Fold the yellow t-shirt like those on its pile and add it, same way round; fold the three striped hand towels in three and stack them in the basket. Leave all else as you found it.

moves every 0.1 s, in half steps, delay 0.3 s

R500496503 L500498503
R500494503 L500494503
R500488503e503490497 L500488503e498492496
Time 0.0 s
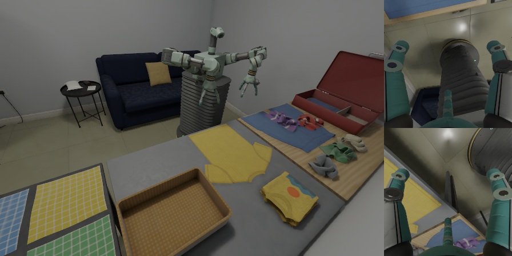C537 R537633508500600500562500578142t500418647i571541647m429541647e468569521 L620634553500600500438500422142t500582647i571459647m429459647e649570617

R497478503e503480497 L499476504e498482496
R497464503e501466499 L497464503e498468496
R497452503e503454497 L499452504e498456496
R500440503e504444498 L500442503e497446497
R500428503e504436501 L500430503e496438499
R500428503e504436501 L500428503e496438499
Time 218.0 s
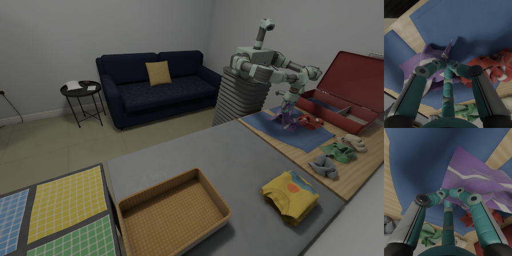C537 R679641504500600500584500555002t500493648i508506648m492506648e611574490 L713641542499600500584500555002t500508647i508494648m492496649e763595589

hold
hold
hold
hold
hold
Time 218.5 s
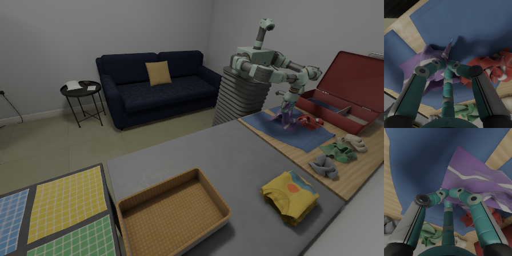C537 R679641504500600500584500555002t500493648i508506648m492506648e611574490 L713641542499600500584500555002t500508647i508494648m492496649e763595589

hold
R499492501 L499492501
R497468500 L501468501
R496440499 L504438501
R494414498 L506414502
R493404499 L507402504
R493398499 L506398502
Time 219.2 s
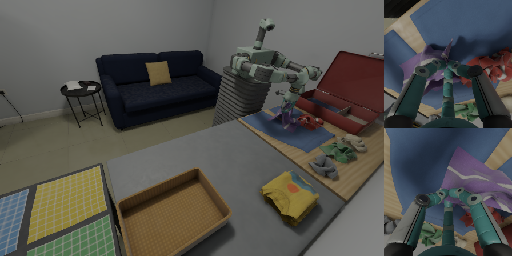C537 R679639504500600500584500555002t500493648i508506648m492506648e611573490 L713640542499600500584500555002t500508647i508494648m492496649e763595589

R493398499 L506398502
R493398499 L506398502501500499500
R493400499 L506398502
R491400498 L507398501
R493398499 L507398501
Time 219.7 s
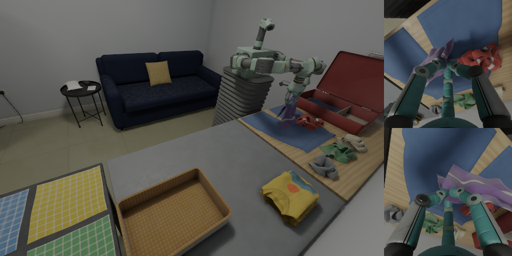C537 R678622503500600500584500555002t500493648i508506648m492506648e609562492 L714622542499600500584500555002t500508647i508494648m492496649e763583588

R493398499 L507398504
R493398499 L507400504499500499500
R493398499 L507400504
R493402499 L506404502
R493428499 L504428501
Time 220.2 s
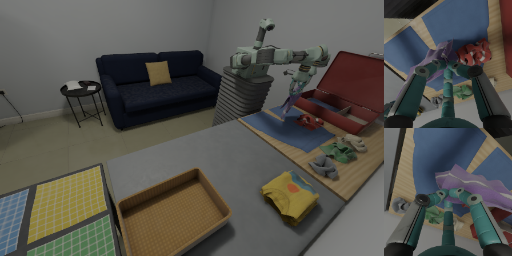C537 R677605502500600500584500555002t500494648i508506648m492506648e608550495 L716605542500600501584500555002t500508647i508494648m492496649e762568589

R494456500 L501456501
hold
hold
hold
R499498501499500499500
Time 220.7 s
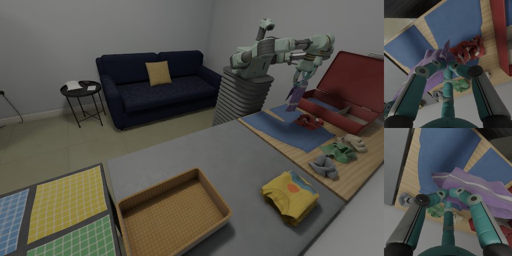C537 R676589502500600500584500555002t500494648i508506648m492506648e607540499 L717589542500600500584500555002t500508647i508494648m492496649e760555591

hold
hold
hold
hold
hold
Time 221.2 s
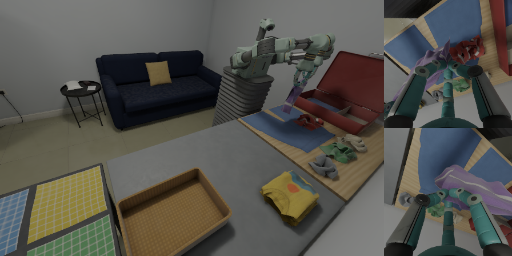C537 R676588502500600500584500555002t500494648i508506648m492506648e607540499 L717588542500600500584500555002t500508647i508494648m492496649e760555591

hold
hold
hold
hold
hold
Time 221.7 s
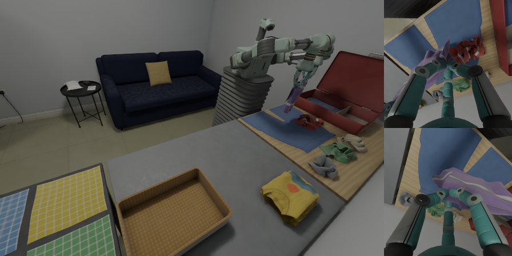C537 R676588501500600500584500555002t500494648i508506648m492506648e607540499 L717588542501600500584500555002t500508647i508494648m492496649e760555591

hold
hold
hold
hold
hold
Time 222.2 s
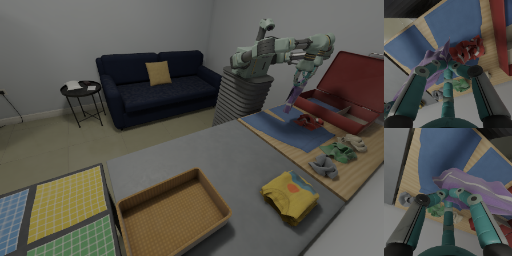C537 R676588501500600500584500555002t500494648i508506648m492506648e607540499 L717588542501600500584500555002t500508647i508494648m492496649e760555591

hold
hold
hold
hold
hold
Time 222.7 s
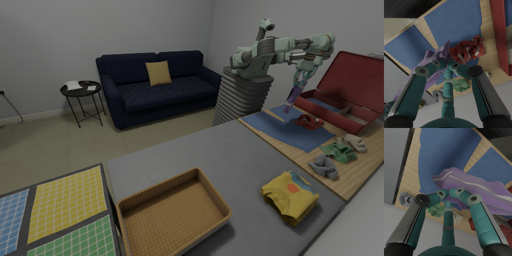C537 R676588501500600500584500555002t500494648i508506648m492506648e607540499 L717588542501600500584500555002t500508647i508494648m492496649e760555591

hold
hold
hold
hold
hold
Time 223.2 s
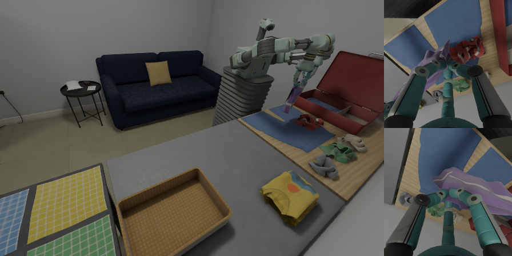C537 R676588501500600500584500555002t500494648i508506648m492506648e607540499 L717588542501600500584500555002t500508647i508494648m492496649e760555591

hold
B500498500
B500493500
B500486501
B500477501
R491498498501500499500 B500469501
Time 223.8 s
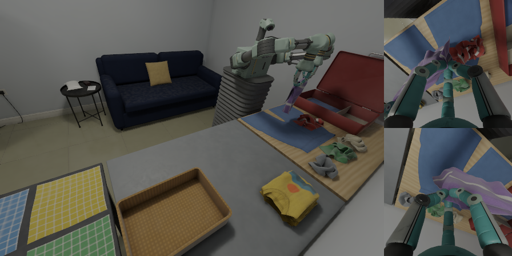C537 R676588501500600500584500555002t500494648i508506648m492506648e606540499 L717588542500600500584500555002t500508647i508494648m492496649e760555591

B500462501
B500456501
B500450501
B500444501
B500439502
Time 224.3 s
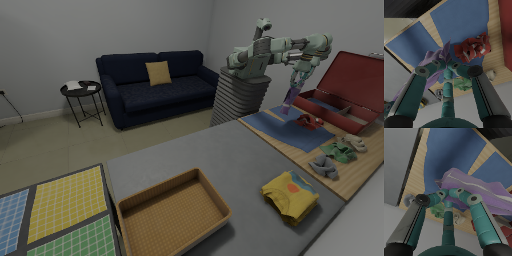C537 R667588496500600500584500555002t500494648i508506648m492506648e596540493 L708589536500600500584500555002t500508647i508494648m492496649e750555584

B500434502
B499430502
B499427502
B500425502
B500423502
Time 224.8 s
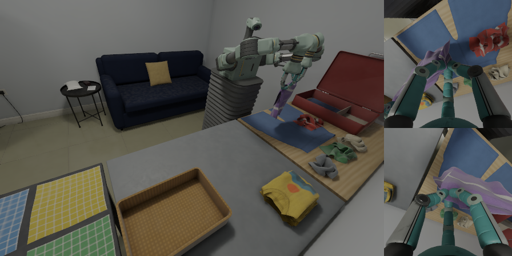C537 R644588481500600500583500555002t500494648i508506648m492506648e573540478 L684589522500600500583500555002t500508647i508494648m492496649e726555571

B500423502
L499498501 B500423502
B500424502
B500425502
B500428502
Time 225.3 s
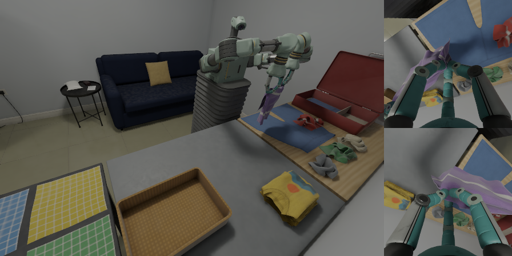C537 R613588462500600500583500556002t500494648i508506648m492506648e543540459 L653589503500600500583500556002t500508647i508494648m492496649e695555552

B500431502
R500498503 B499435502
B499440502
B500446501
B500452501
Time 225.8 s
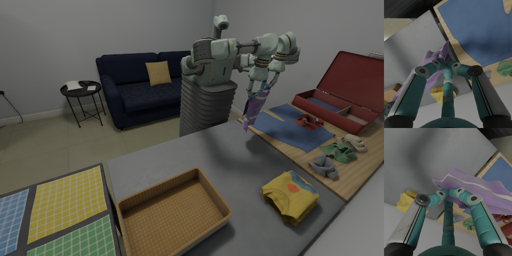C537 R582588443501600500582499557002t500494648i508506648m492506648e513540439 L622588484501600500583499556002t500508647i508494648m492496649e664555534

B500458501
B500464501
B500472501
B500479501
B500487500
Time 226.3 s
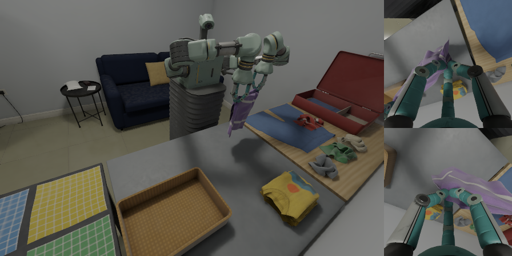C537 R560589429501600500582499557002t500494648i508506648m492506648e491540425 L600588470501600500582499557002t500508647i508494648m492496649e642555521

hold
hold
hold
hold
hold
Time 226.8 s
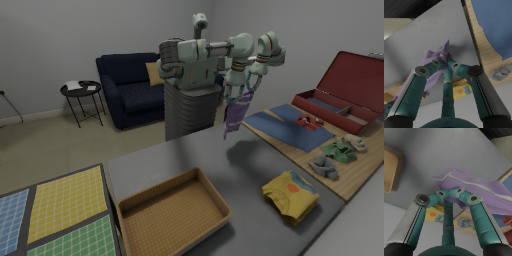C537 R552588424501600500582499557002t500494648i508506648m492506648e483540420 L592588465501600500582499557002t500508647i508494648m492496649e634555516

hold
hold
hold
hold
hold
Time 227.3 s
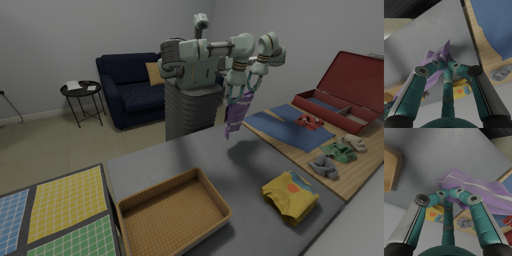C537 R553588424500600500582500557002t500494648i508506648m492506648e483540420 L593588465500600500582500557002t500508647i508494648m492496649e634555516

hold
hold
hold
hold
hold
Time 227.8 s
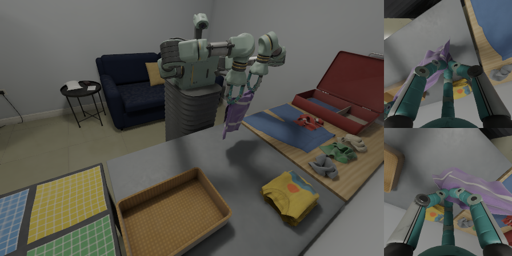C537 R553588424500600500582500557002t500494648i508506648m492506648e483540420 L593588465500600500582500557002t500508647i508494648m492496649e634555515

hold
hold
hold
hold
hold
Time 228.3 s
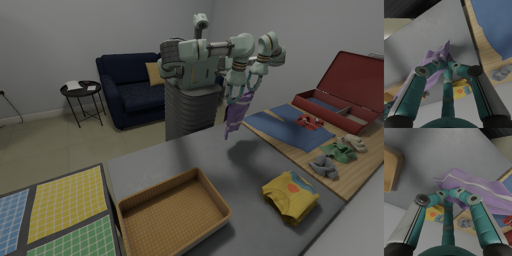C537 R553588424500600500582500557002t500494648i508506648m492506648e483540420 L593588465501600500582500557002t500508647i508494648m492496649e634555516

hold
hold
hold
hold
hold
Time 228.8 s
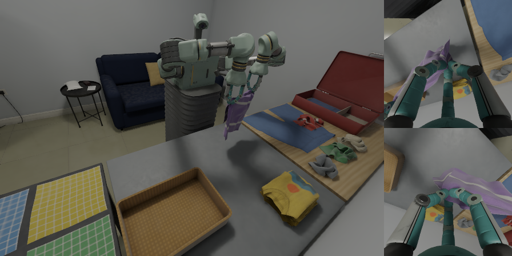C537 R553588424500600500582500557002t500494648i508506648m492506648e483540420 L593588465501600500582500557002t500508647i508494648m492496649e634555516

hold
hold
R500500500 L501498499
R510514482 L513504479
R522530463500502500500 L527512457500502500500
R534544447 L539520438
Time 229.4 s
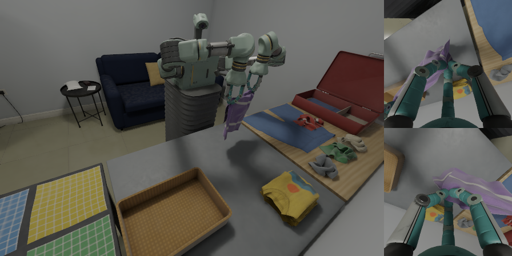C537 R553588424500600500582500557002t500494648i508506648m492506648e483540420 L593588465501600500582500557002t500508647i508494648m492496649e634555516

R537552440500504500500 L545522428500504500500
R539554435 L548524425
R537554437 L548522425
R537552437499504499500 L545522425499504499500
R539552438 L546522426
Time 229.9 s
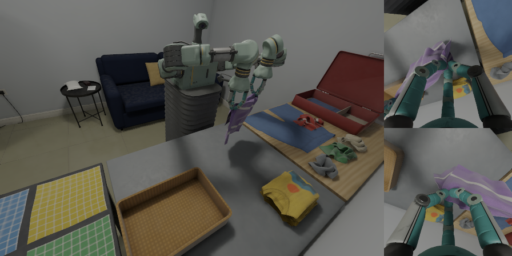C537 R557594417500600500583500556002t500494648i508506648m492506648e487544419 L598591458500600501583500556002t500508647i508494648m492496649e633555513

R539552438 L546522426
R537552437500504500500 L548522425499502499500
R537554437 L548522425500504500500
R535554443499504501500 L542524431
R519558466 L524534460
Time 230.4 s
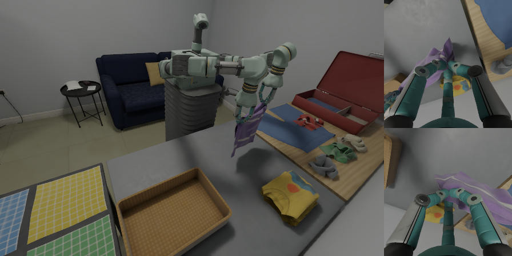C537 R565604405500600501584499554002t500494648i508506648m492506648e495551418 L607596443500600500584500554002t500508647i508494648m492496649e629556507

R503564497 L501546496
R487566521 L485556526
R477568535499500499500 L474558541
R472554544 L468558552
R466542550 L461554559
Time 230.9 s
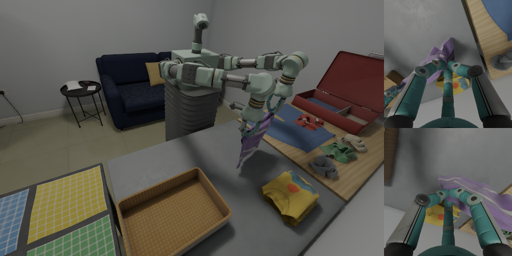C537 R571616395499600501585500553002t500494648i508506648m492506648e504558419 L614602431500600501585500553002t500508647i508494648m492496649e624558500

R465528555 L459552565
R462522558 L458550569
R464520559 L456550571e529558531
R462518558 L456548571
R462520558 L456548571
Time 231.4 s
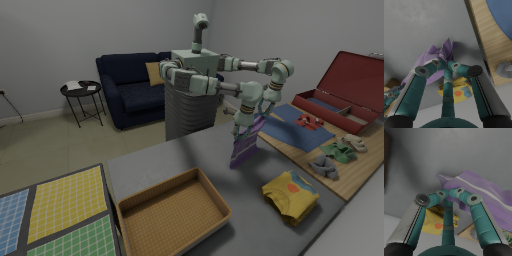C537 R566626403500600500585500553002t500494648i508506648m492506648e496564414 L608613441500600500585499553002t500508647i508494648m492496649e631568506

R462520558 L456548568
R462520558 L458550569
R465520557 L455550569
R465518557 L456550571
R464520556 L456550568
